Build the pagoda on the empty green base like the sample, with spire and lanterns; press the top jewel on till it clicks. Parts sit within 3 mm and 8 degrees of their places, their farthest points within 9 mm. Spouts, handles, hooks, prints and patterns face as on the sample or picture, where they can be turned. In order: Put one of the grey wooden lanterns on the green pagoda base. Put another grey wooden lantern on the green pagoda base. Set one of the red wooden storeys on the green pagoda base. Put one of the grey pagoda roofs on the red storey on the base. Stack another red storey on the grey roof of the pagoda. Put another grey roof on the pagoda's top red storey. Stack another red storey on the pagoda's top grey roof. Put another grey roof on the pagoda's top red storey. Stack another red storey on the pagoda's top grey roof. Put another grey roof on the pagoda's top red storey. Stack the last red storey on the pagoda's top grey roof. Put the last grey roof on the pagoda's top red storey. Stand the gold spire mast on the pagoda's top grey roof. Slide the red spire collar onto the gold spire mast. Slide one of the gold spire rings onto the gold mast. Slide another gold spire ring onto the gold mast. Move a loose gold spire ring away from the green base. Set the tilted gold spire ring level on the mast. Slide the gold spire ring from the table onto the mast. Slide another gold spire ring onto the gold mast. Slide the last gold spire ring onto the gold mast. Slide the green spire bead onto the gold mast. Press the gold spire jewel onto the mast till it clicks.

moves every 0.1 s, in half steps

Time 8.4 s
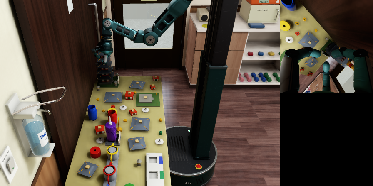C535 R435692622471591529480465591033t500475637i521512637m479512637e511653616

B534498442
R496502501 B530499449
B521499465
B509500484
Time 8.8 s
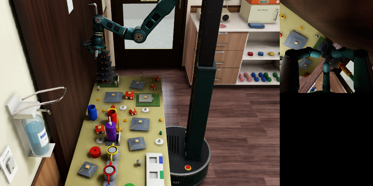C535 R423693642476592532492465593033t500475637i521512637m479512637e499653628

R510492494
hold
hold
hold
